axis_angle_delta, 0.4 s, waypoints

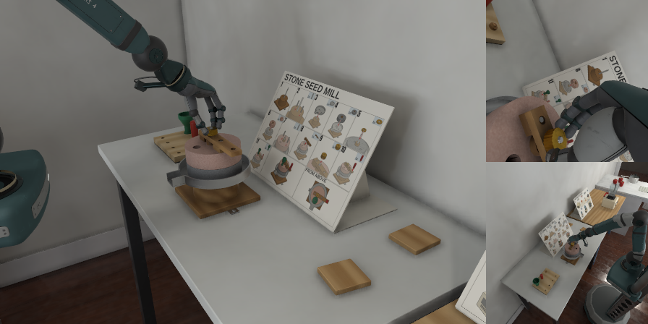R 538 154 195, 20 -19 -96, 80 60 5, 24, tips 15 26 125, 24 66 126, 7 66 126. Base. Camera 365 -887 579, 21 88 -42, 97 -25 -5

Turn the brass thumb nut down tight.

position: 0.0 0.0 -0.3; rotation: 0.14 0.98 0.15 0.1; gripper: 0.6; thumb: 0.4 3.6 -1.7; index: -0.3 -1.6 -0.7; middle: -0.1 -1.5 -0.9
base: 0.0 0.0 0.0
